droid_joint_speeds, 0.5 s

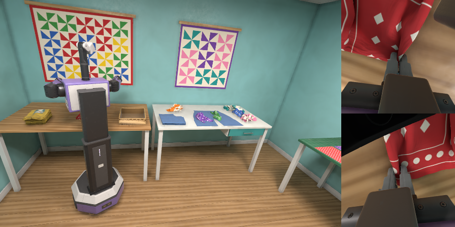R joints 92 32 49 97 72 48 89, 480 -139 15, 9 13 -99, 57 81 16, 12. L joints 91 -11 50 85 73 68 -127, 373 -64 16, 6 14 -99, -41 -90 -15, 7. Torso joints 833. Base. Camera -1482 330 881, 70 -60 -39, -62 -78 9

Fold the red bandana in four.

[-0.01, -0.02, 0.01, -0.02, 0.02, 0.00, -0.02, 0.94, 0.02, 0.03, 0.00, 0.04, -0.02, -0.02, 0.02, 0.98, 0.000, 0.000, 0.000, 0.000]
